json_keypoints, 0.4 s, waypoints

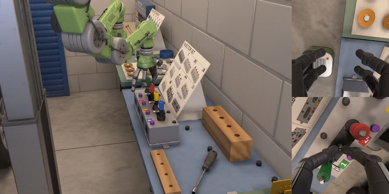R 374 235 142, 0 0 -100, -79 -61 0, 2, tips 19 -9 147, 18 9 147, -18 73 147, -18 -74 147. L 281 543 198, 0 0 -100, 100 9 0, 55, tips 18 36 147, 18 -36 146, -18 -36 147, -18 37 146. Base. Camera 131 -1096 682, 16 90 -41, 98 -18 -2
{"right": {"points": [374.5, 234.4, 261.8, 383.3, 241.4, 141.8, 365.5, 227.8, 141.8], "thumb": [18.9, -9.2, 147.1], "index": [18.4, 9.3, 146.6], "middle": [-18.4, 73.5, 146.9], "ring": [-18.4, -74.2, 146.9]}, "left": {"points": [280.3, 543.0, 318.4, 318.2, 545.8, 198.5, 243.1, 539.3, 198.3], "thumb": [18.3, 35.8, 146.7], "index": [18.4, -35.6, 146.5], "middle": [-18.4, -36.2, 146.7], "ring": [-18.4, 36.5, 146.5]}, "base": [0.0, 0.0, 0.000]}

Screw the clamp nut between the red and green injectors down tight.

{"right": {"points": [373.9, 234.0, 246.8, 381.7, 240.5, 126.8, 366.2, 227.9, 126.8], "thumb": [19.0, -9.3, 147.1], "index": [18.4, 8.8, 147.1], "middle": [-18.4, 73.8, 146.8]}, "left": {"points": [279.7, 542.8, 318.6, 317.6, 545.7, 198.7, 242.7, 539.2, 198.5], "thumb": [18.3, 35.8, 146.0], "index": [18.4, -35.7, 146.4], "middle": [-18.4, -35.9, 146.7], "ring": [-18.4, 36.2, 146.7]}}
